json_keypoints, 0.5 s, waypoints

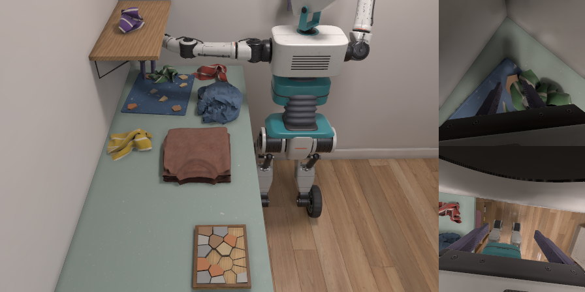R 369 -29 374, 0 0 -100, 0 -100 0, 128. L 296 807 23, 9 10 -99, 73 -68 0, 55. Base. Camera -1472 419 1060, 74 -1 -67, -1 -100 0
{"right": {"points": [369.2, -29.6, 494.1, 369.3, 44.5, 374.2, 369.2, -103.5, 374.0]}, "left": {"points": [285.1, 794.9, 141.6, 323.9, 781.5, 22.8, 268.9, 833.0, 22.8]}, "base": [0.0, 0.0, 0.000]}

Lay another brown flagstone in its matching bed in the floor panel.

{"right": {"points": [369.2, -29.7, 494.1, 369.3, 44.5, 374.2, 369.2, -103.5, 374.0]}, "left": {"points": [282.1, 787.9, 153.3, 311.3, 783.6, 34.5, 275.7, 816.9, 34.5]}, "base": [-0.2, 0.0, 0.000]}
